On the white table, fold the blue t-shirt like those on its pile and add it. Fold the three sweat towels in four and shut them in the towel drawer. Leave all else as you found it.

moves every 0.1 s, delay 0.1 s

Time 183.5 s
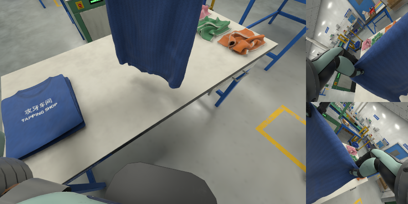C558 R517522341503598520518479596004t515527605i518544606m503543606e577506284 L472523362507598519460521411004t511476605i518459605m502460607e400522307 E511549

R525496506503494499500 L518496490502492498500
R523497505503494500500 L517496490502492499500
R520498503503494500500 L515497491502493499500
R517497503502496499500 L512497493502495499500
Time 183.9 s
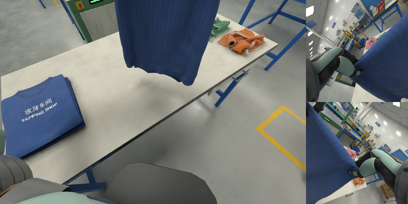C558 R527522344502597525508475597004t515527605i518544606m503543606e587514283 L480522359507597523472524407004t511476605i518459605m502460607e405518308 E511549

R512498502501498499500 L508498495502496499500
R505499501501499500500 L504499497
R501499499
R500498498 L499498498
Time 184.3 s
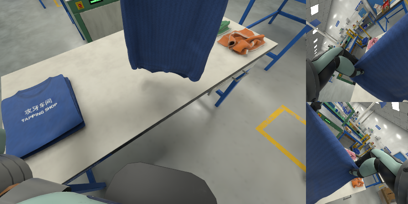C558 R532522346501596526505474596004t515527605i518544606m503543606e591517281 L483522358507596526477527406004t511476605i518459605m502459607e407516309 E511549

hold
hold
hold
E498498
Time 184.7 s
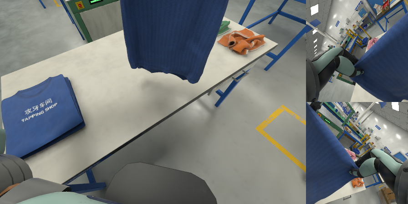C558 R532522345502596526505474596004t515527605i518544606m503543606e591517281 L483522357507596526477526406004t511476605i518459605m502459607e408516309 E511549

E486484
E467462
E454447
E458452
